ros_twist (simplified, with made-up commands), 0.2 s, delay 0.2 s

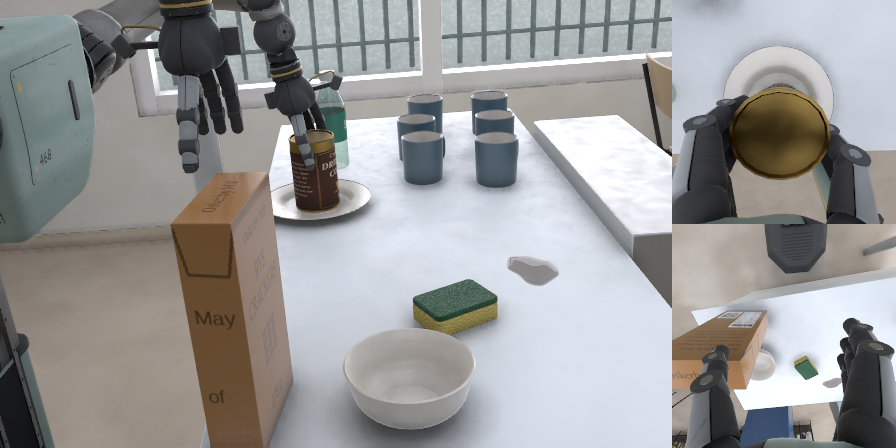R 388 -136 1355, 0 0 -100, 0 100 0, 126, tips 0 -75 145, 23 74 147, 0 74 147, -23 74 147. L 441 382 1166, 20 0 -98, 0 -100 0, 80, tips 0 45 150, 23 -46 149, 0 -52 149, -23 -46 149. Camera 639 -1002 1611, -11 91 -40, 99 8 -8

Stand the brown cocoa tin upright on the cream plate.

right_twist: {linear: {x: 0.000, y: 0.000, z: 0.000}, angular: {x: 0.00, y: 0.00, z: 0.00}}
right_gripper: {position: 0.126}
right_thumb: {thumb_x: 0.000, thumb_y: 0.000, thumb_z: 0.000}
right_index: {index_x: 0.000, index_y: 0.000, index_z: 0.000}
right_middle: {middle_x: 0.000, middle_y: 0.000, middle_z: 0.000}
right_ring: {ring_x: 0.000, ring_y: 0.000, ring_z: 0.000}
left_twist: {linear: {x: 0.000, y: 0.000, z: 0.000}, angular: {x: 0.00, y: 0.00, z: 0.00}}
left_gripper: {position: 0.082}
left_thumb: {thumb_x: 0.000, thumb_y: 0.000, thumb_z: 0.000}
left_index: {index_x: 0.000, index_y: 0.000, index_z: 0.000}
left_middle: {middle_x: 0.000, middle_y: -0.005, middle_z: -0.001}
left_ring: {ring_x: 0.000, ring_y: -0.005, ring_z: 0.000}
